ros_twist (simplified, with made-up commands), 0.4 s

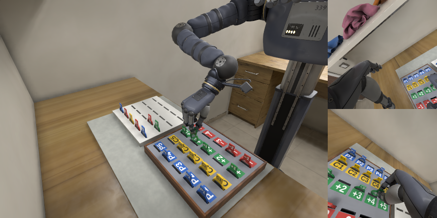R 562 -84 959, 6 0 -100, 98 -18 6, 0, tips 15 39 124, 16 53 126, 6 45 65, -10 42 57, -21 41 52. L 580 82 1328, 0 0 -100, -100 0 0, 96, tips 15 12 123, 21 -106 124, 4 -106 125, -13 -107 122, -28 -104 102. Base. Camera 917 211 1325, -52 -67 -53, -78 63 -3

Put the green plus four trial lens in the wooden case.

right_twist: {linear: {x: -0.003, y: 0.000, z: -0.023}, angular: {x: 0.00, y: 0.00, z: 0.00}}
right_gripper: {position: 0.001}
right_thumb: {thumb_x: 0.000, thumb_y: 0.000, thumb_z: 0.000}
right_index: {index_x: 0.000, index_y: 0.000, index_z: 0.000}
right_middle: {middle_x: 0.000, middle_y: 0.000, middle_z: 0.000}
right_ring: {ring_x: 0.000, ring_y: 0.000, ring_z: 0.000}
right_little: {little_x: 0.000, little_y: 0.000, little_z: 0.000}
left_twist: {linear: {x: 0.000, y: 0.000, z: 0.000}, angular: {x: 0.00, y: 0.00, z: 0.00}}
left_gripper: {position: 0.096}
left_thumb: {thumb_x: 0.000, thumb_y: 0.000, thumb_z: 0.000}
left_index: {index_x: 0.000, index_y: 0.000, index_z: 0.000}
left_middle: {middle_x: 0.000, middle_y: 0.000, middle_z: 0.000}
left_ring: {ring_x: 0.000, ring_y: 0.000, ring_z: 0.000}
left_little: {little_x: 0.000, little_y: 0.000, little_z: 0.000}
cmd_vel: {linear: {x: 0.000, y: 0.000}, angular: {z: 0.000}}
